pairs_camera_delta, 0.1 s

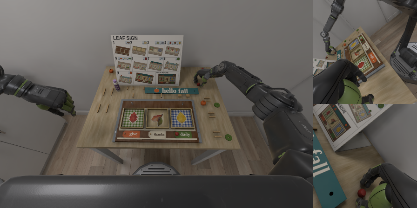R 287 -141 803, -1 56 83, -49 -73 48, 31, tips 15 24 124, 23 69 126, 7 70 125, -10 41 66, -21 40 60. L -354 39 467, 0 56 83, -100 -1 0, 18, tips 15 -23 124, 15 -70 125, 6 -43 74, -10 -40 66, -21 -39 60. Base. Head 0 56. Camera 1407, 0 -56 -83

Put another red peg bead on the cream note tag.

R: position x=+1 y=+4 z=+4 rotation rx=+0.1 ry=+0.1 rz=+0.0 thumb thumb_x=-1 thumb_y=-1 thumb_z=+0 index index_x=+0 index_y=+0 index_z=+0 middle middle_x=+0 middle_y=+0 middle_z=+0 ring ring_x=+0 ring_y=+0 ring_z=+0 little little_x=+0 little_y=+0 little_z=+0 | L: position x=+0 y=+0 z=+0 rotation rx=+0.1 ry=+0.0 rz=+0.0 grip=-1 thumb thumb_x=+0 thumb_y=+0 thumb_z=+0 index index_x=+0 index_y=+1 index_z=+0 middle middle_x=+0 middle_y=+0 middle_z=-1 ring ring_x=+0 ring_y=+0 ring_z=-1 little little_x=+0 little_y=+0 little_z=-1 | base forward=+0 left=+0 turn_left=+0.0 | head pan=+0.1 tilt=+0.1
